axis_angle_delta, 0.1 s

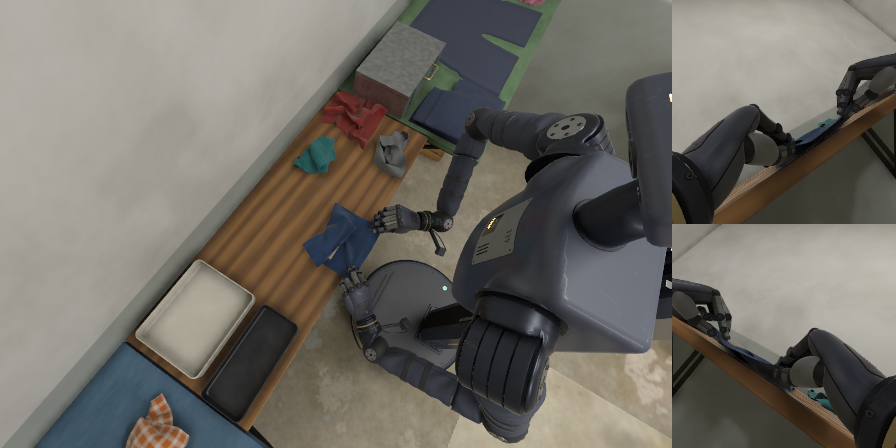R 331 -29 27, 72 56 -41, 32 25 91, 0, tips 17 41 126, 21 52 126, 4 46 125, -12 47 121, -28 49 110. L 332 120 27, 72 -56 -40, -32 25 -91, 0, tips 18 -40 125, 24 -49 125, 6 -44 124, -10 -43 56, -22 -41 51. Base. Camera 311 347 876, 14 -35 -92, -85 -52 7

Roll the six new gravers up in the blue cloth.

right position: 0.0 0.0 0.0; thumb: -0.1 1.5 -0.5; index: -0.1 -1.1 -0.4; middle: 0.0 -0.2 -0.1; ring: 0.0 0.0 0.0; little: 0.0 0.0 0.0
left position: 0.0 0.0 0.0; thumb: -0.2 -1.4 -0.5; index: -0.3 0.7 -0.3; middle: 0.0 0.2 -0.1; ring: 0.0 0.0 0.0; little: 0.0 0.0 0.0
base: 0.0 0.0 0.0
